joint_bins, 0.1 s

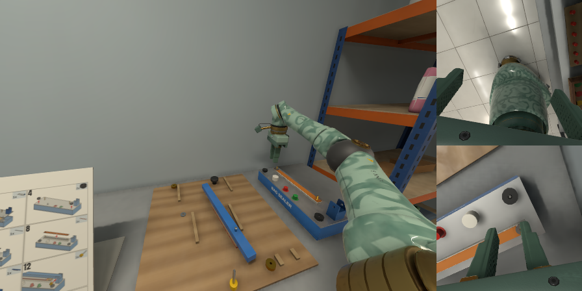R joints 134 78 -98 55 -145 134 61, 463 -681 134, 1 0 -100, 71 -70 1, 28. L joints 61 97 -33 144 142 -115 118, 330 350 63, -7 -1 -100, 49 -87 -3, 110. Torso joints 151. Base. Head -46 20. Camera 223 -67 421, 65 -67 -35, -72 -70 0

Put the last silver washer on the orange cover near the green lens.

124 129 132 147 131 130 145 64 128 128 128 128 128 129 127 255 128 128 128 128 128 128
